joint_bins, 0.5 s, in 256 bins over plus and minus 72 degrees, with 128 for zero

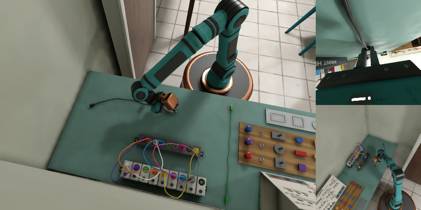R joints 21 15 106 35 98 -140, 644 -87 20, -30 73 -62, -93 -37 1, 12. Camera 1043 87 1002, -35 -23 -91, -59 81 2

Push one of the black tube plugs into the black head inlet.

108 119 120 100 120 122 0
